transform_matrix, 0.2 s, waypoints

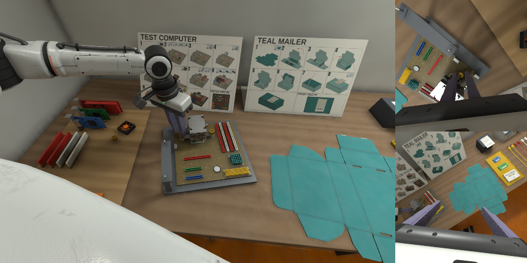R 369 -219 389, 42 3 -91, -34 -92 -19, 128. L 470 243 72, 7 -11 -99, 20 98 -9, 24. Base. Camera 140 31 529, 59 26 -77, 40 -92 0
right matrix: 0.839 -0.341 0.423 0.369 -0.388 -0.921 0.026 -0.219 0.381 -0.186 -0.906 0.389; gripper: 0.128
left matrix: -0.978 0.198 0.068 0.470 0.191 0.976 -0.106 0.243 -0.087 -0.091 -0.992 0.072; gripper: 0.024
base: 0.000 0.000 0.000

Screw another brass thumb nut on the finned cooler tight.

left matrix: -0.965 -0.254 0.071 0.470 -0.260 0.960 -0.103 0.243 -0.042 -0.118 -0.992 0.075
